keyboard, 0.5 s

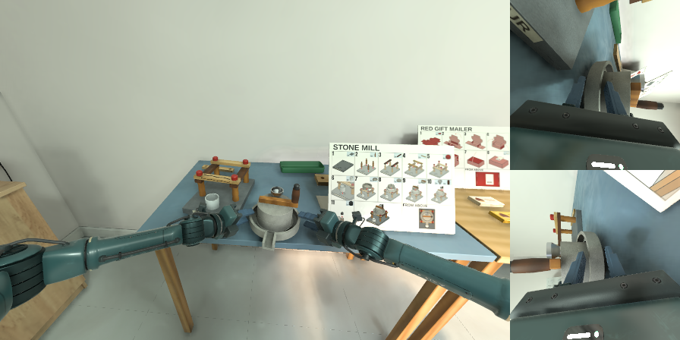R 170 430 472, -55 34 76, 50 87 -2, 36. L -28 431 492, 67 34 66, 50 -86 -6, 36. Base. Camera 476, 0 45 89, 100 0 0

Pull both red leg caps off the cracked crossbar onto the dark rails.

R> d40 r84 s29 k3 q4 l12 z4 L> a27 r28 s18 z3
